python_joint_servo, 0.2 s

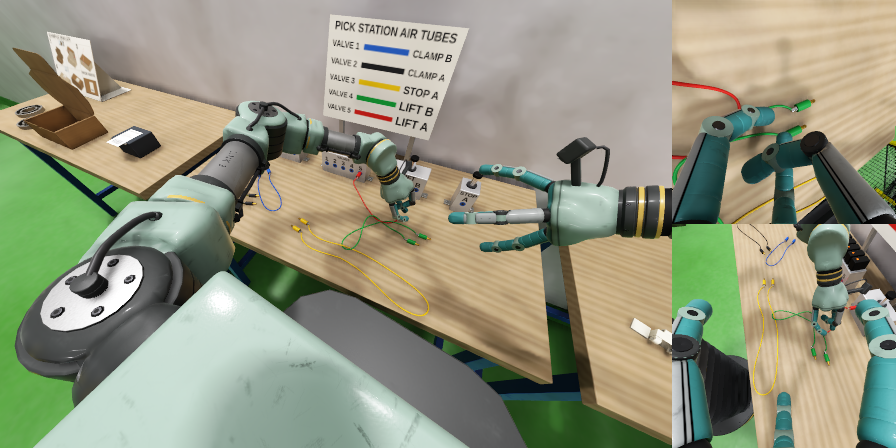R joints 60 34 -35 122 -116 95 -97, 436 -30 317, 9 81 -58, 83 -38 -40, 142, tips 0 -82 147, 71 41 147, -71 41 147. L joints 85 34 -107 82 -88 48 -38, 602 100 74, 19 -49 -85, 37 -77 53, 29, tips 0 -29 102, 17 -10 146, -17 -9 147. Torso joints 431. Base. Head 33 52. Camera 90 41 609, 52 33 -79, 54 -84 0
right.servo_j([1.041, 0.598, -0.609, 2.132, -2.019, 1.659, -1.690])
right.gripper.move(0.142)
right.move_thumb(0.000, -0.082, 0.147)
right.move_index(0.071, 0.041, 0.147)
right.move_middle(-0.071, 0.041, 0.147)
left.servo_j([1.490, 0.586, -1.863, 1.432, -1.535, 0.831, -0.658])
left.gripper.move(0.029)
left.move_thumb(0.000, -0.029, 0.102)
left.move_index(0.017, -0.010, 0.146)
left.move_middle(-0.017, -0.009, 0.147)
torso.move(0.431)
base.move(0.000, 0.000, 0.000)
head.move(0.569, 0.905)

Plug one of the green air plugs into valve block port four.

left.servo_j([1.432, 0.499, -1.820, 1.324, -1.451, 0.900, -0.967])
